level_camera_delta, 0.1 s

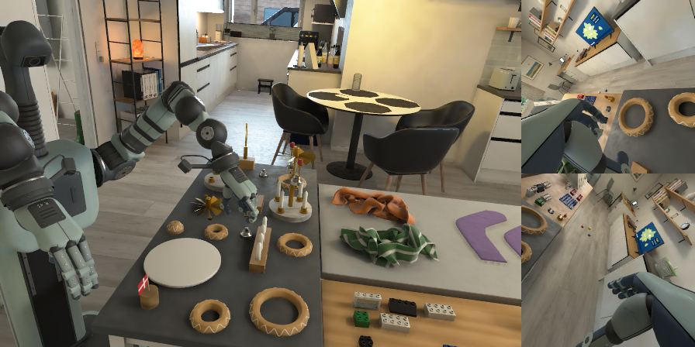R -264 372 426, 0 100 0, 83 0 -56, 81, tips 13 -10 103, 18 89 104, 3 90 105, -11 90 102. L -23 426 686, 2 100 -1, -78 2 62, 32, tips 13 -8 94, 13 -68 92, 5 -37 62, -9 -34 56. Base. Camera 616, 3 41 91, 100 -6 0

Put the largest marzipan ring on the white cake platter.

R500500500500500500500 L521542486498504499496t500497497i500503499m500501500r500500500
